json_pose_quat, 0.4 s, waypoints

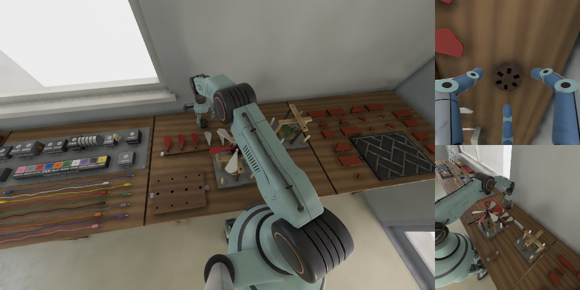R 647 201 58, 0 0 -100, 90 -43 0, 91, tips 0 -54 147, 46 27 147, -46 27 147. Base. Camera 35 200 754, 51 -7 -86, -15 -99 0
{"arm": {"position": [0.647, 0.201, 0.058], "rotation": [0.000, -0.844, -0.536, -0.001], "gripper": 0.091, "thumb": [0.000, -0.054, 0.147], "index": [0.046, 0.027, 0.147], "middle": [-0.046, 0.027, 0.147]}, "base": [0.000, 0.000, 0.000]}

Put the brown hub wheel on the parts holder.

{"arm": {"position": [0.647, 0.201, 0.036], "rotation": [-0.001, -0.845, -0.534, -0.002], "gripper": 0.066, "thumb": [0.000, -0.040, 0.147], "index": [0.034, 0.020, 0.147], "middle": [-0.035, 0.020, 0.147]}}
